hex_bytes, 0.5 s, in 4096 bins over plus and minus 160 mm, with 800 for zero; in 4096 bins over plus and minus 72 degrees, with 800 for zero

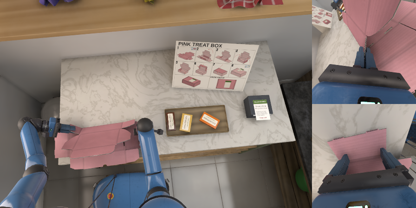R -87 1275 236, -14 99 -1, 10 0 -99, 94. L -458 1241 261, 88 48 -2, -38 65 -66, 8. Base. Camera 1292, 0 95 31, 100 0 0

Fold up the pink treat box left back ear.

8008008008008008000127BB7E57C9A59882472FF98028017FF
